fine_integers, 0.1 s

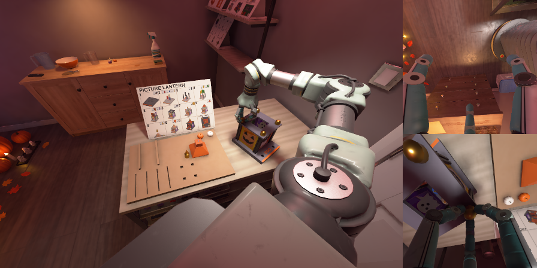R 386 -585 180, 0 0 -100, 93 37 0, 21, tips 0 -18 146, 16 9 146, -16 10 146. L 308 501 277, 0 0 -100, 0 -100 0, 142, tips 0 82 147, 71 -41 147, -71 -41 147. Base. Head -40 46. Camera 86 -53 659, 53 -45 -72, -65 -76 0
38612,-58485,17990,17571,26010,28,2107,0,-1839,14649,1603,893,14634,-1605,991,14625,30807,50124,27732,-31416,0,39,14210,0,8201,14657,7109,-4105,14653,-7110,-4104,14652,0,0,0,-7011,7996

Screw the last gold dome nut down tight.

38562,-58425,18303,13830,28195,33,2346,0,-2039,14645,1757,1002,14638,-1758,1095,14628,30797,50144,27723,-31420,0,36,14210,0,8202,14656,7110,-4106,14652,-7111,-4105,14652,2,4,1,-7003,7997
